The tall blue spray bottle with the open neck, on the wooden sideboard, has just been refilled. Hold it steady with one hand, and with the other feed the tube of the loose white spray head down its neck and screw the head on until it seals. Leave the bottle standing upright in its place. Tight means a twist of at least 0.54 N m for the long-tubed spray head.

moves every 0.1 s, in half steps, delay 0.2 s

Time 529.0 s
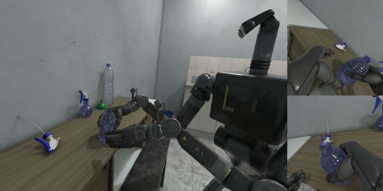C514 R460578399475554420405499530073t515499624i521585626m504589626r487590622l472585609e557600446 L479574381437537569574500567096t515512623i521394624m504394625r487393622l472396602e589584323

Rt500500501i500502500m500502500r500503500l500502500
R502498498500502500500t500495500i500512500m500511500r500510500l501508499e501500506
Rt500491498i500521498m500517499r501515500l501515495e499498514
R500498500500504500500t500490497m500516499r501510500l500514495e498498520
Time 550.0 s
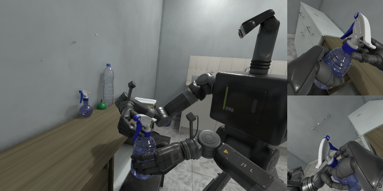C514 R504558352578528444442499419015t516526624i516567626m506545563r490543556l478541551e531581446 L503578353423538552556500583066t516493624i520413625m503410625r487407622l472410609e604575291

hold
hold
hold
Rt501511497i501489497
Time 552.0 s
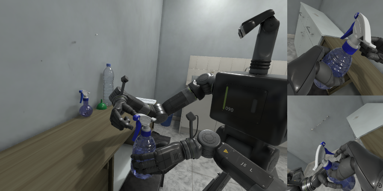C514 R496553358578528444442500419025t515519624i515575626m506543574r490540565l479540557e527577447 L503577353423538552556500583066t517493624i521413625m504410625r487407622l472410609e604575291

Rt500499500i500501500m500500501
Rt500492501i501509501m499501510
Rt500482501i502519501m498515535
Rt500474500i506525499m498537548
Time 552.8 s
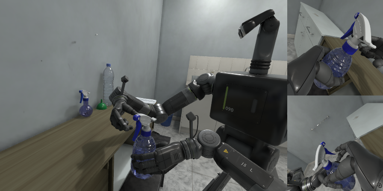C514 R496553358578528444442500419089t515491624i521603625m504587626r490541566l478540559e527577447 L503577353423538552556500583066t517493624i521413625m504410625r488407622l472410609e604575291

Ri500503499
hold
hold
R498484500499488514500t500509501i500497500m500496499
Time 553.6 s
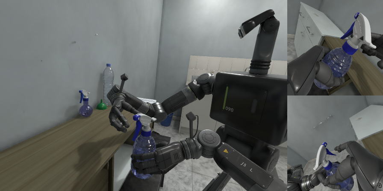C514 R494550358580537452451493413084t515499624i523596627m506599625r490541566l478540559e522570442 L503577353423538552556500583066t517493624i521413625m504410625r488407622l472410609e604575291

R491444505497456550500t500514500i500489500m500488500
R496446504497456552500t500514500i500488500m500488500
R504450498497456552500t500511500i500488500m500488500
R517460488497458552500i500488500m500488500
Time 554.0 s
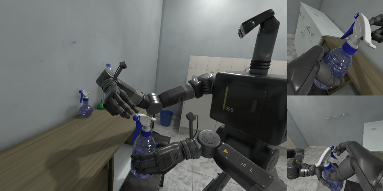C514 R492541360573563474483480404054t515515624i524585625m506584625r490541566l478540559e514551433 L503577353423538552556500583066t517493624i521413625m504410625r488407622l472410609e604575291

R532468479497458552500t500501500i500493500m500495500e491436471
R543474474495456550500t500501500i500495500m500496500e492438481
R545474474495456550500t500502500i500499500m500499500e493440485
R545476474495458550500t501510498i500495499m500495499r500500498l501500499e495444485
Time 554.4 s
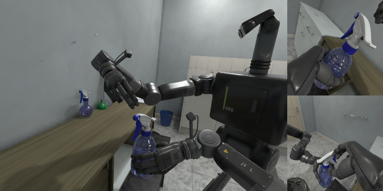C514 R495534358551586492521478405035t515522624i523573625m506572625r490541566l478540559e511538427 L503577353423538552556500583066t517493624i521413625m504410625r488407622l472410609e604575291

R545482474497458550500t500501500i500498500m500499500r500499500l500500501e497446488
R540504478498460546500t501507498i500495499m500496499r500500498l500500499e499464494
R536528483498464542500t500495501i500501501m500501501r500500501l500500501e500492498
R525544490497474530500e500516502
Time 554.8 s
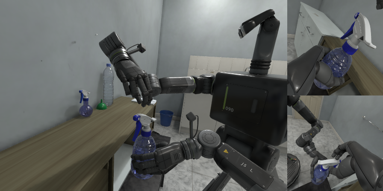C514 R502531353520598501554490417027t515527624i524569625m506569625r490540565l479539559e511528425 L503577353423538552556500583066t517493624i521413625m504410625r488407622l472410609e604575291

R515546495498484518500
R506544499m500501500 L502498500
R504536500
R502520500
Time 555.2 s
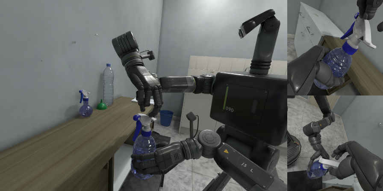C514 R505540351500600502569501427031t515524624i524570626m506569626r490540566l479539559e511532426 L503577353423538552556500583066t517493624i521413625m504410625r488407622l472410609e604575291

R502506502
hold
hold
hold
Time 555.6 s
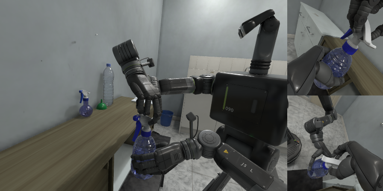C514 R505544351501600502568501427031t515523624i524570626m506570625r490540566l479539559e511534426 L503577353423538552556500583066t517493624i521413625m504410625r488407622l472410609e604575291

R502498500
Rt500503500i500495499m500497500
Rt500505500i500493499m500495500
Rt500505500m500495500
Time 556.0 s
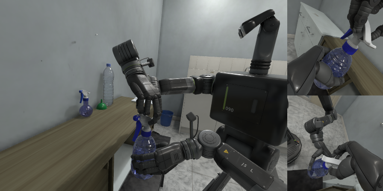C514 R505544351501600502568501427031t515523624i524570626m506570625r490540566l479539559e511534426 L503578353423538552556500583066t517493624i521413625m504410625r488407622l472410609e604575291

R504498500500502500500t500505500i500496500m500495500
Rt500504500i500496500m500495500
Rt500504500i500496500m500495500
R502498502500504500500t499504500i500496500m500495500
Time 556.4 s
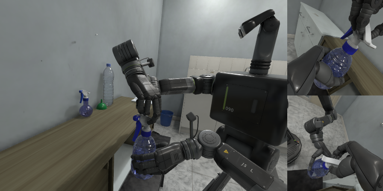C514 R505544351501600502568501427019t515529624i524563625m506564625r490540566l479539559e511534427 L503578353423538552556500583066t517493624i521413625m504410625r488407622l472410609e604575291

R502498502500512502500t499504500i500501500m500495500
R502498502500524502500t500501500i500499500m500499500
R502498500500554502500t502515495i499493497m499493496r500500499l500500499
R502498500500586500500t504529488i498486495m499486492r500500497l500500497
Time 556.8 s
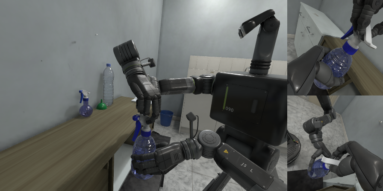C514 R505544351500600502564501423013t515532625i524561625m507560626r490540566l479539559e510535429 L503578353423538552556500583066t517493624i521413625m504410625r488407622l472410609e604575291

R502498502500602502500t506538481i497482492m499481489l501500497
R504498502500606502500t506535482r500500497
R504496500500606502500t505535482i496482492m497481490r500500497l501501498
R504496498500606502500i496483493l500500498
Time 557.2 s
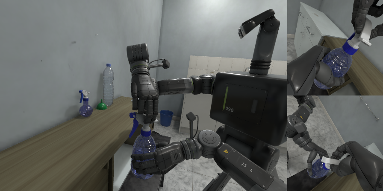C514 R505545351500600502511502401008t515535624i524558624m510559625r490540563l479540557e509537439 L503577353423538552556500583066t516493624i521413625m504411625r488407622l472410609e604575291

R502496498500606502500t506534483r500500497l500500498
R502496498500606500500r500500497l500500498
R504496500500608500500e501452454
R504496500502606502500t504534482i498480491m501483491r500501497l500501498e502416454
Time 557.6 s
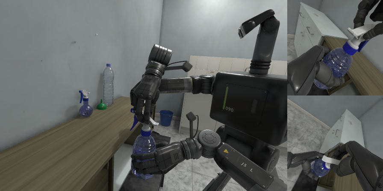C514 R505545351500600501441501420008t515536624i522559625m504558624r490540560l479540555e509533437 L503577353423538552556500583066t516493624i521413625m504411625r488407622l473410609e604575291

R504496500502606502500e509388451
R504496500502606502500e520384442
R502496500502606500500m505485492r499501499l500501499e531388435
R502496500502606500500e543394430
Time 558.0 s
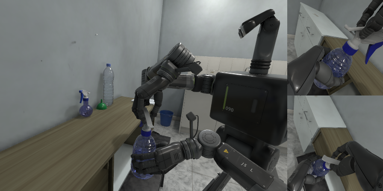C514 R505545351501600501402501481008t516535624i524559625m500557624r491541557l479541552e511514427 L503577353423538551556501583066t516493624i521413625m504411625r488407622l473410609e604575291

R502496502502606502500e552408425
R502494502500600502500t502534483m501483492r500501499l500500499e553426431
R502494500500566502500e539454454
hold
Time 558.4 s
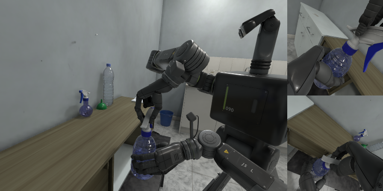C514 R505545351501600502415500552008t517536624i524559625m505558624r490542557l478542552e520495413 L503577352423538551556500583066t516493624i521413625m504411625r488407622l472410609e604575291

hold
R502498504498500500500
hold
hold
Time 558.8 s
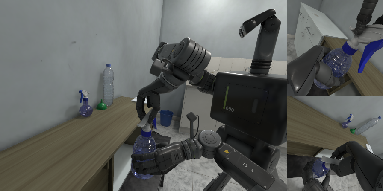C514 R505545351501600502427499568008t516535624i524558625m507559625r490542556l478542551e522493411 L503577352423538552556500583066t516493624i521413625m504411625r488407622l472410609e604575291

R502494502t500518493i498491496m499491496
R500492504498502500500t501500500i500499500m500499500e506486503
Rt500499500i500501500m500501500e508482503
R502492502498502502500t500499500i500502500m500502500
